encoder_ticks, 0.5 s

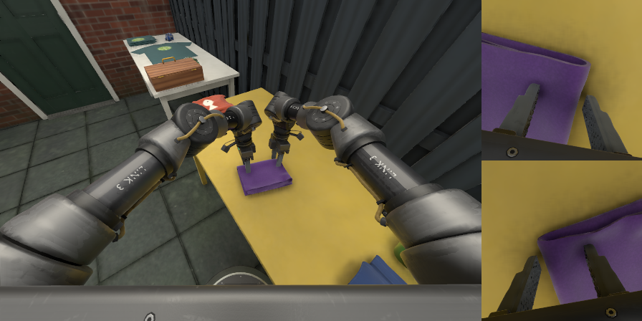R joints 88 -2 -133 35 -71 42 29, 626 -171 831, -21 3 -98, -96 -21 20, 50. L joints 88 -19 -133 34 -61 45 75, 589 -28 832, -19 -11 -98, 95 21 -21, 50. Torso joints 726. Base. Camera 128 0 1418, 65 0 -76, 0 -100 0
3052,2025,538,2445,1246,2525,2372,50,3048,1831,535,2431,1355,2563,2906,50,726,0,0,2048

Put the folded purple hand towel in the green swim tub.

3032,2012,514,2418,1264,2542,2374,50,3027,1822,511,2406,1374,2573,2909,50,726,0,0,2048
